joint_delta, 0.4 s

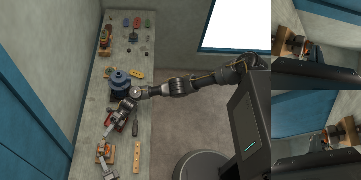R joints 40 11 -18 45 -52 19 -84, 707 -73 135, 52 86 -1, 0 -2 -100, 0. L joints 44 14 -39 47 -36 30 -69, 711 54 136, 48 -87 -1, 0 -1 100, 2. Torso joints 785. Base. Camera 516 379 1265, 4 -54 -84, -100 -5 -1

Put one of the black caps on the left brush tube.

R528546494588436344531546 L559540468539454404521544 B500500500
